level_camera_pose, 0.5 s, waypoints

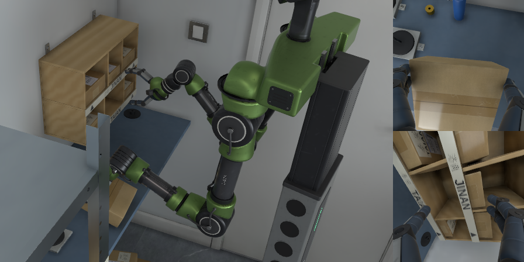R -142 991 1661, -91 22 35, -14 -96 24, 107, tips 0 -63 145, 12 61 147, -12 61 147. L -215 1225 1339, -47 88 6, 21 4 98, 126, tips 0 88 137, 12 -88 138, -12 -88 137. Base. Camera 1320, 6 57 82, 99 -11 0
R465748665409522535486404524107t500500500i500500500m500500500 L446806585453588506521504598126t500500500i500500500m500500500 B500500500

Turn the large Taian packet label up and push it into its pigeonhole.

Ri500501500m500501500 L456799580422563496498504600126t500468512i500528511m500525509 B499500500
